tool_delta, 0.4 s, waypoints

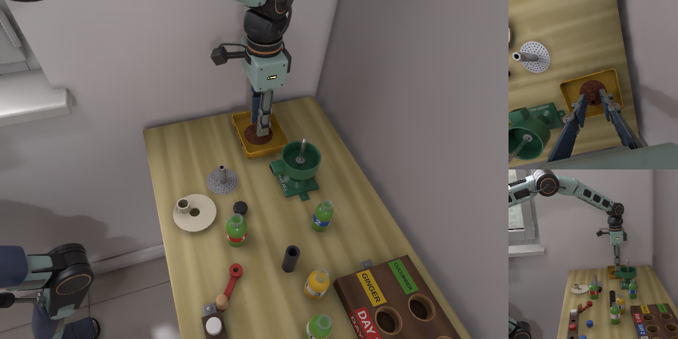R 33 526 537, 1 100 0, -32 1 95, 31. Camera 571, 3 79 61, 100 -4 0

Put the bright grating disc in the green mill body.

R505494414500500500500
